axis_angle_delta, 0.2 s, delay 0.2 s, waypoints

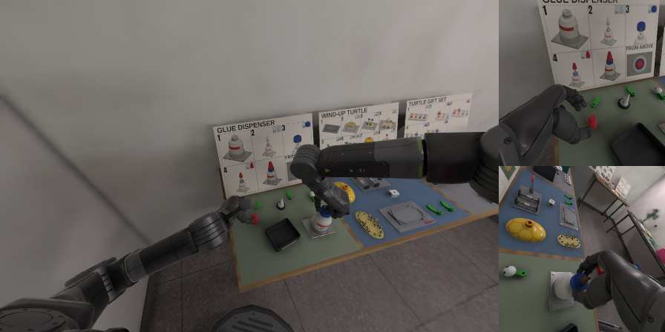R 454 -152 106, 0 1 -100, -7 -100 -1, 29, tips 15 25 124, 24 70 125, 6 69 124, -10 42 56, -22 42 51. L 415 101 64, 29 -50 -81, -86 -51 0, 39, tips 15 -20 124, 24 -74 126, 6 -73 125, -10 -41 66, -22 -39 60. Base. Camera 107 20 581, 72 17 -67, 22 -98 -1

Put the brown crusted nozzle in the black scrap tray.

right position: 0.0 0.0 0.0; rotation: -0.01 0.00 1.00 54.3; gripper: 1.5; thumb: 0.3 3.1 -1.1; index: -0.2 -1.5 -0.4; middle: 0.0 -1.3 -0.5; ring: 0.0 -0.1 0.1; little: 0.0 0.0 0.0
left position: 0.0 0.0 0.0; gripper: 4.0; thumb: 0.0 0.0 0.0; index: 0.0 0.0 0.0; middle: 0.0 -0.1 0.1; ring: 0.0 0.0 -0.1; little: 0.0 0.0 0.0
base: 0.0 0.0 0.1
